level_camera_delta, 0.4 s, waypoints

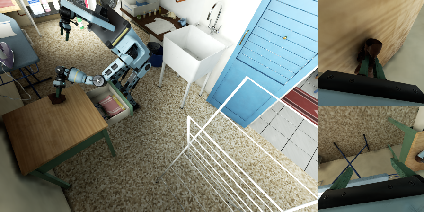R -761 844 1315, -32 91 -26, 63 0 -78, 110. L -713 1054 804, -14 66 -74, 10 -73 -67, 14. Base. Camera 1806, 8 81 59, 100 -10 0

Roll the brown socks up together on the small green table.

R500500500 L521498487500492499496
